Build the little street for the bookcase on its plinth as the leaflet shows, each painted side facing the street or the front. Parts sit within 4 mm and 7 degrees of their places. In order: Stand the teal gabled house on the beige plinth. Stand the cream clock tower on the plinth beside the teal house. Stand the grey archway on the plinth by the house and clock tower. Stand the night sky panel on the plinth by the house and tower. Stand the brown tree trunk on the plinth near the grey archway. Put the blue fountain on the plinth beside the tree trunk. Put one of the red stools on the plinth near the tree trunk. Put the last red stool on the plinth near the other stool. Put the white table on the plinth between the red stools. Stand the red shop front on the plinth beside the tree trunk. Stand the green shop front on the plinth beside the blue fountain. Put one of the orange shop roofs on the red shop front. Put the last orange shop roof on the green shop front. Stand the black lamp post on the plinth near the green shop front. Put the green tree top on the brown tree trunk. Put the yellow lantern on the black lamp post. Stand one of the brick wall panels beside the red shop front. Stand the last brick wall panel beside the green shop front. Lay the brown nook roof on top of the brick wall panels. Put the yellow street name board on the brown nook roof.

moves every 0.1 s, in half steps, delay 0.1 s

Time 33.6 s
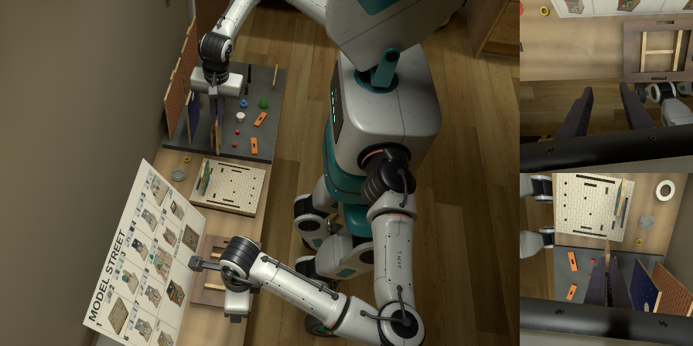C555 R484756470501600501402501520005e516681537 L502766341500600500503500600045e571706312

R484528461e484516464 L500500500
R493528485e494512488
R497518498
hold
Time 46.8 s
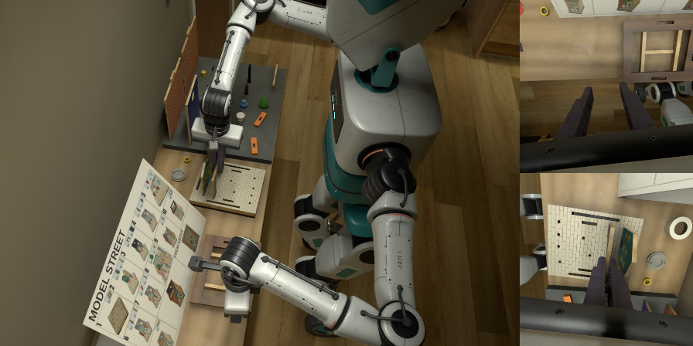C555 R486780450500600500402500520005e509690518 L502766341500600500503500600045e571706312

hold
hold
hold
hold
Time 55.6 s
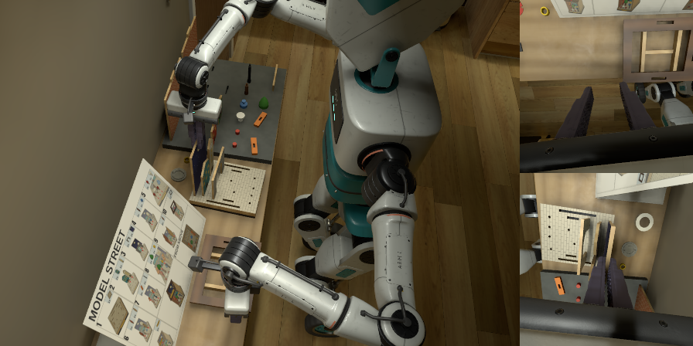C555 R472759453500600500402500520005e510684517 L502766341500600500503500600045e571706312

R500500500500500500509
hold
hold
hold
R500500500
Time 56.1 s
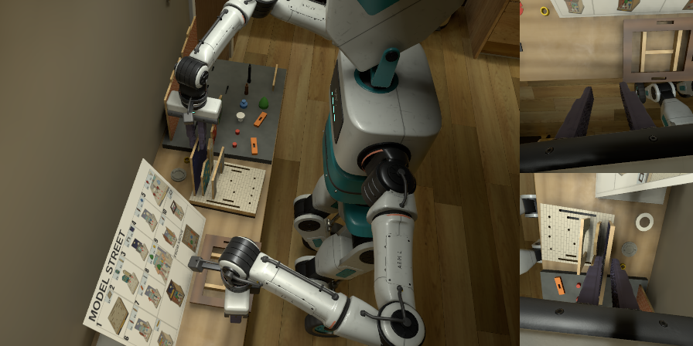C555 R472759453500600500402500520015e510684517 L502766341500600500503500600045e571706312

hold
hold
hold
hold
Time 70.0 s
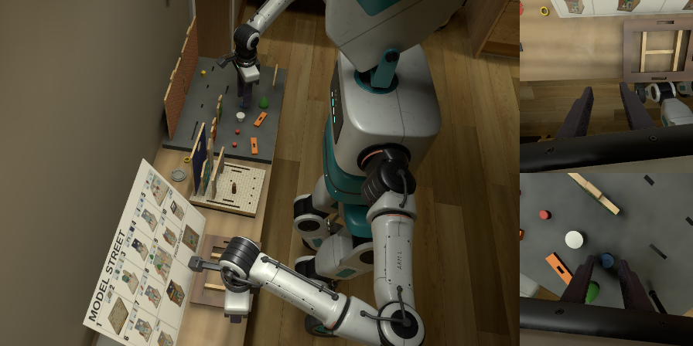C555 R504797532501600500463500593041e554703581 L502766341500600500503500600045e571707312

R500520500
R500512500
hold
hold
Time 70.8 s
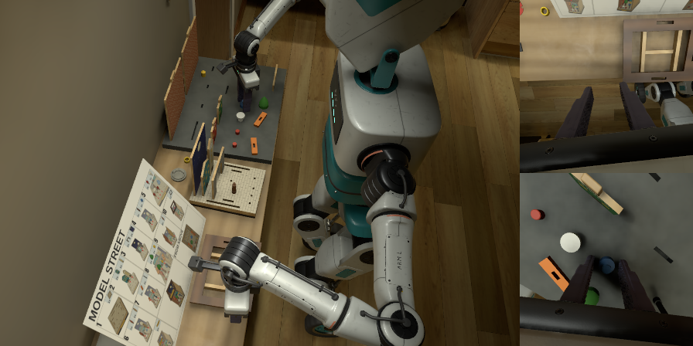C555 R504802532500600500463500593041e553705581 L502766341500600500503500600045e571707312

hold
hold
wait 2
R500486500
R500472500
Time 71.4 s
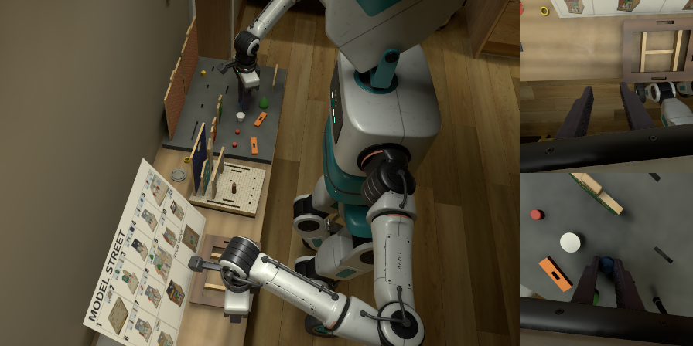C555 R504802532500600501463500593024e553705581 L502766341500600500503500600045e571707312

R500464500
R504460495
R519458477500508500500
R536462454500518500500
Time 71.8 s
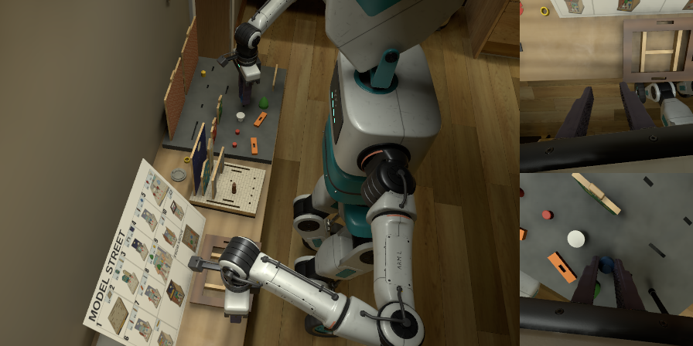C555 R505793531500600500464499593024e555703582 L502766341500600500503500600045e571707312

R539476429500528500500
R532494412498532499500e441486470
R514504402498534499500e416482452
R497504399498534499500
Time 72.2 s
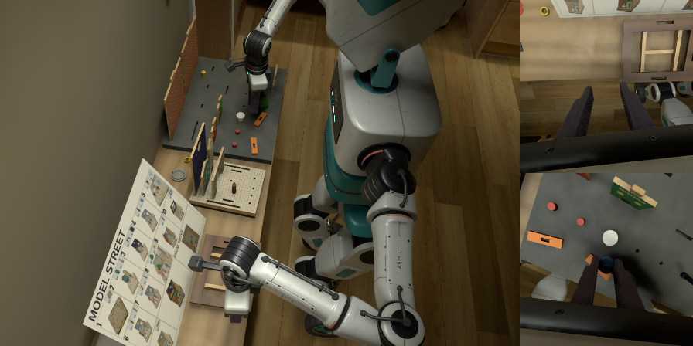C555 R512789515499600501484499599024e549701579 L502766341500600500503500600045e571707312

R485502398498534499500
R479502399498534499500
R474502400497532500500
R473502401497532500500e435500419
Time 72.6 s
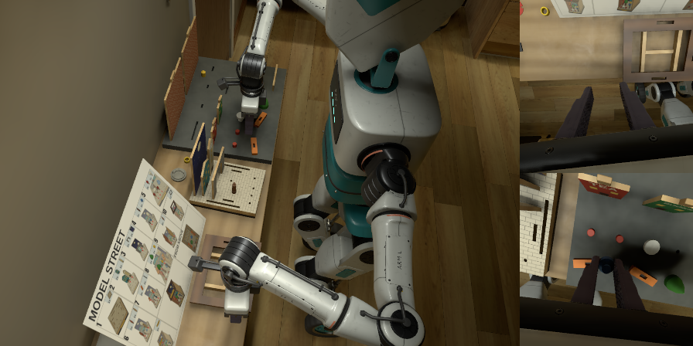C555 R508790492501600501510499600024e528699563 L502766341500600500503500600045e571707312

R473502401497532500500e441500411
R473502401499532502500e450502412
R473502401499532502500
R473502404499530502500
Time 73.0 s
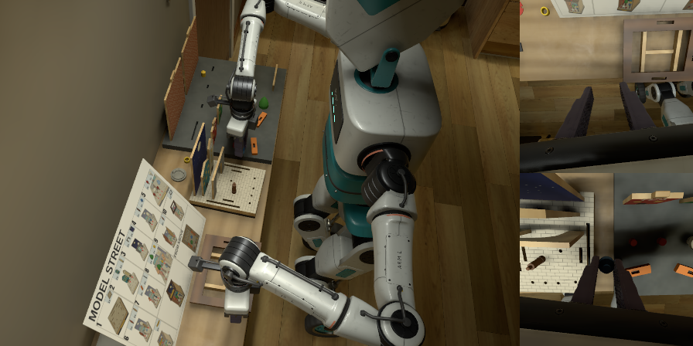C555 R502790471501600501533499594024e515700543 L502766341500600500503500600045e571706312

R476502414499528502500
R480506429497524500500
R486512455497514500500
R492520480499506502500
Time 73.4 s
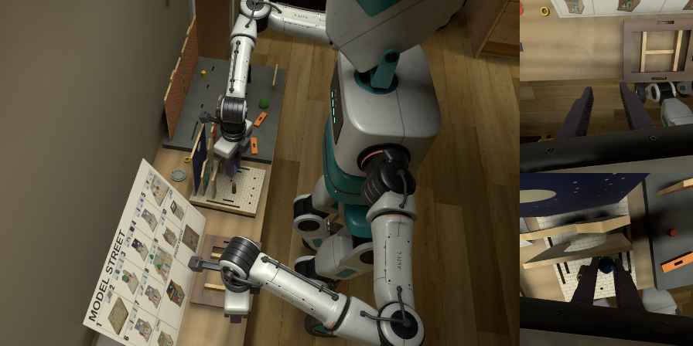C555 R497791454501600500551499586024e508703526 L502766341500600500503500600045e571707312

R497514493
hold
hold
R499500502
hold
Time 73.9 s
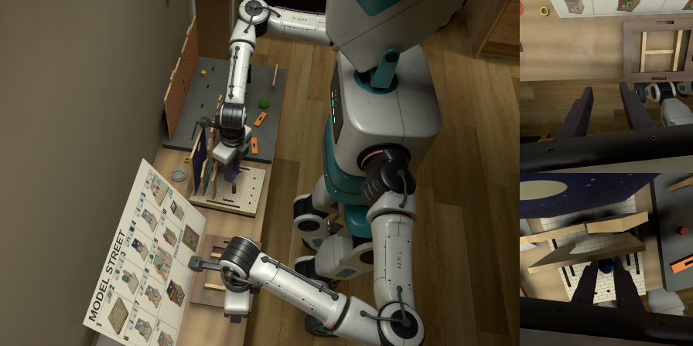C555 R496794452500600500552500585024e508705523 L502766341500600500503500600045e571707312

hold
R500502500
R499506502
R499510502
R499510502e500498497
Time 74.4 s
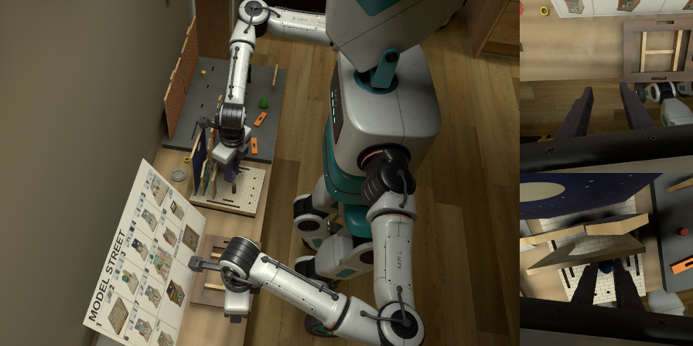C555 R496795452500600500552500585024e508705523 L502766341500600500503500600045e571707312

R500510500
R500510500
R500512500
R500510500
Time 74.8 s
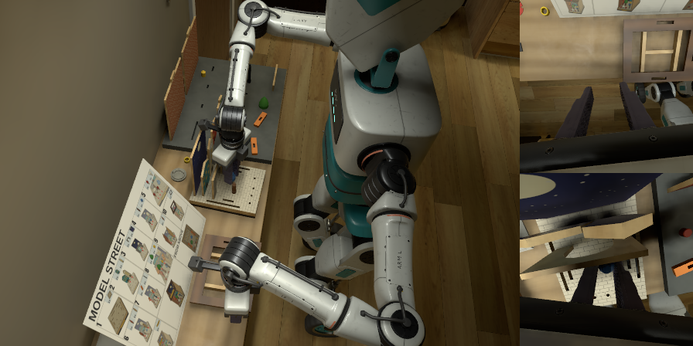C555 R496797452500600500552500585024e508705522 L502766341500600500503500600045e571706312

R500510500
R500510500
R500510500
R500510500
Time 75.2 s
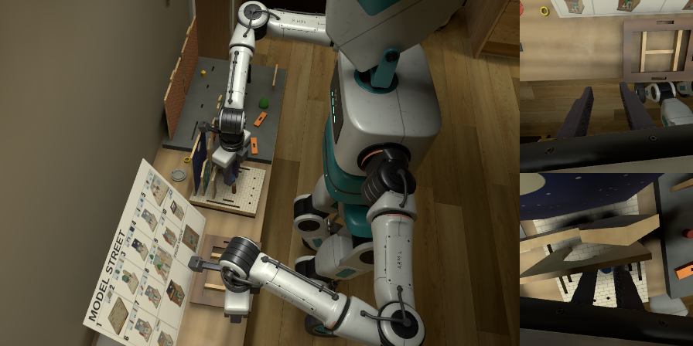C555 R496799452500600500552500585024e507707522 L502766341500600500503500600045e571706312

R500508500
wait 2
R500502500
R500502500500500500510
hold
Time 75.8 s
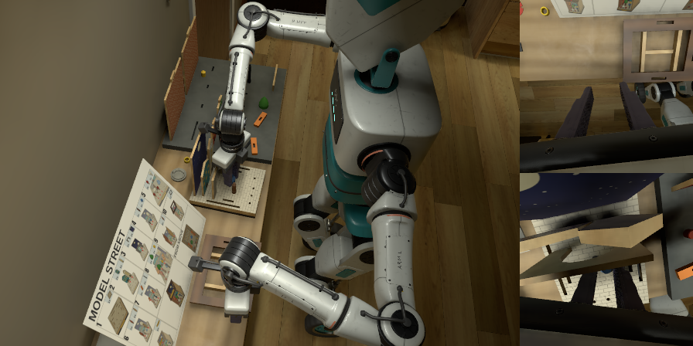C555 R496800452500600500552500585024e507707522 L502766341500600500503500600045e571706312

hold
R500500500
hold
hold
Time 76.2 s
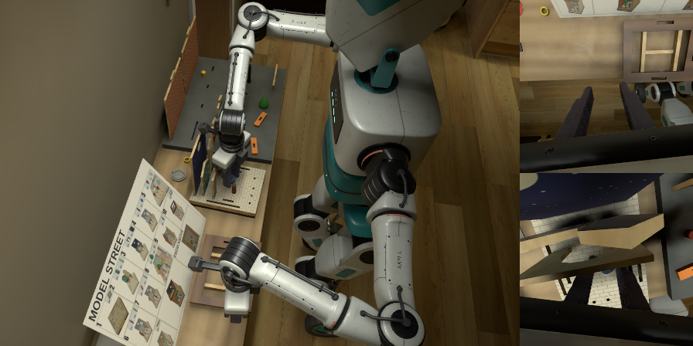C555 R496800452500600500552499585034e507707522 L502766341500600500503500600045e571707312

hold
R500484500
R502464501
R505444506
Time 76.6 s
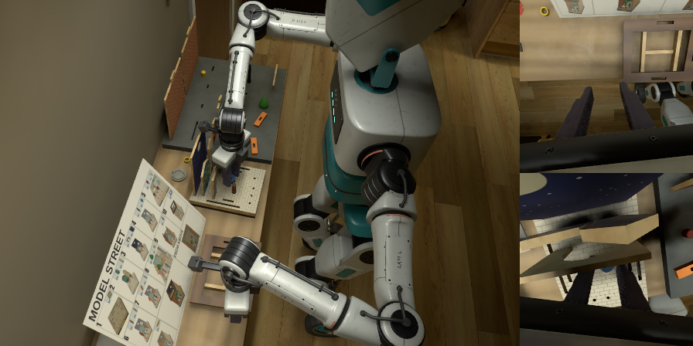C555 R496797452500600500552500585034e507707522 L502766341500600500503500600045e571707312

R511438515500502497497
R529462538500504500500e511470543
R546494563500506500500e517480562
R541512579500508500500
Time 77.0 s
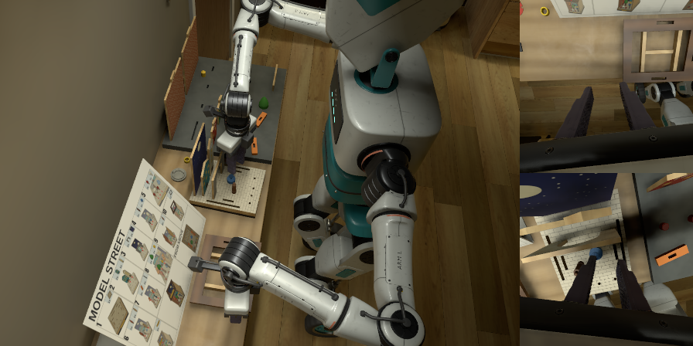C555 R501788458500600500554500584032e509700528 L502766341500600500503500600045e571706312

R523516588501510498500
R496516588501508498500
R473514582501506498500
R464514570501506498500
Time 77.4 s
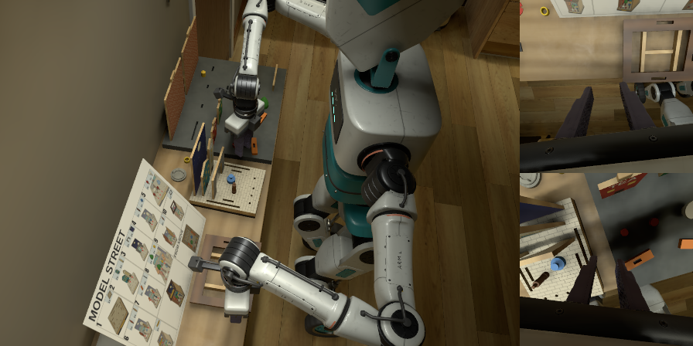C555 R503791477500600500559501581031e516700546 L502766341500600500503500600045e571706312

R466516557500506500500e523500536
R480518535e511502515
R491520516
R496514505
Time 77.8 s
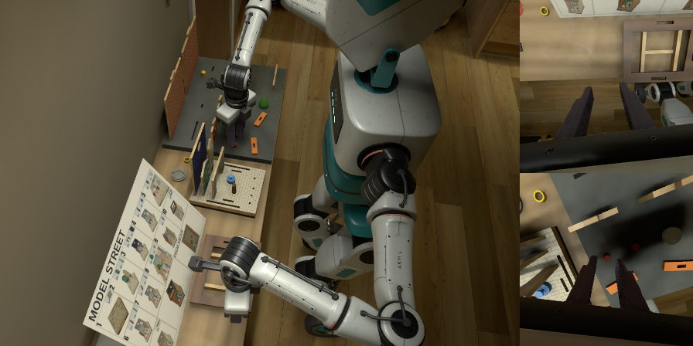C555 R498795487500600499562500579031e521701554 L502766341500600500503500600045e571707312

hold
hold
R500512500
R498524499503502500500
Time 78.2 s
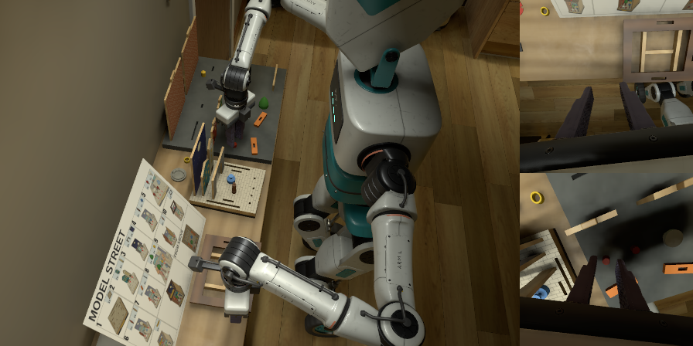C555 R498796487500600500562500579031e521702554 L502766341500600500503500600045e571706312

R500528497
R501522498500500500500
R500512500
hold
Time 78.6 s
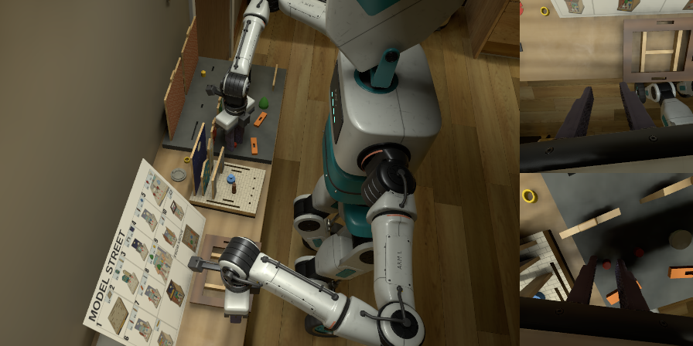C555 R498801487500600501562499578031e520705553 L502766341500600500503500600045e571706312

hold
R500500500500500500476
hold
hold
hold
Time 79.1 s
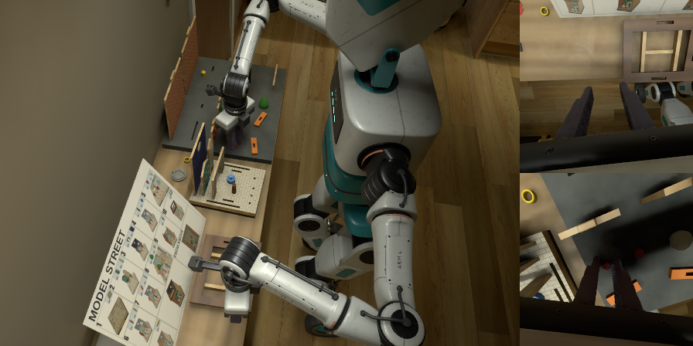C555 R498802487500600500562500578013e520705553 L502766341500600500503500600045e571706312

hold
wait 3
R500488500
R500476500
R500466500
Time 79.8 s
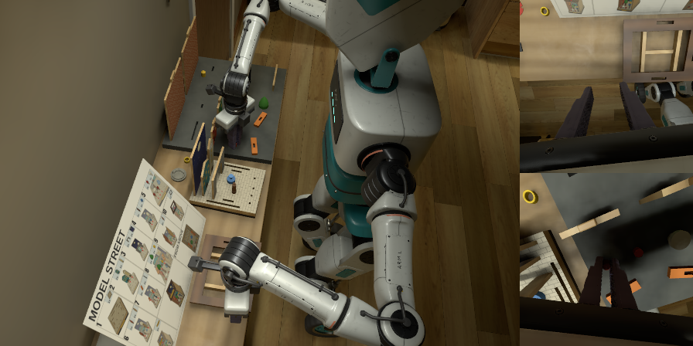C555 R498800487500600500562500578013e520705553 L502766341500600500503500600045e571706312

R501460496
R508456476
R512456452500502500500
R517472428e470480446
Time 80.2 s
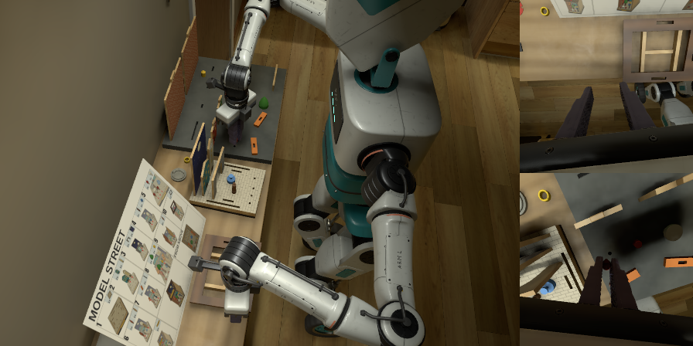C555 R499791484500600500563500578013e520701553 L502766341500600500503500600045e571706312

R520488411500502500500e462488423
R523498403500504500500e462498416
R526498403e468506415
R525496404498502499500e474504412
